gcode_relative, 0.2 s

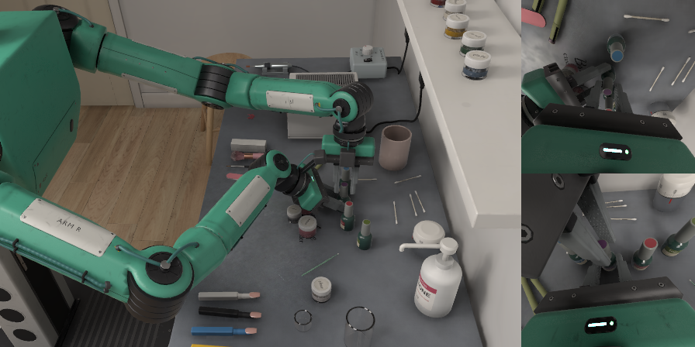R 748 42 25, 76 20 -62, 25 -97 0, 29. L 756 42 69, -2 -17 -98, 100 -9 -1, 25. Camera 672 -815 842, -9 76 -65, 100 8 -6

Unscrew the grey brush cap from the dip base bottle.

T1 G91 G1 X0.0 Y0.0 Z0.0 A0.0 B0.0 C0.0 S0.1
T2 G91 G1 X-0.5 Y1.1 Z-1.4 A-8.5 B0.8 C-0.1 S25.0
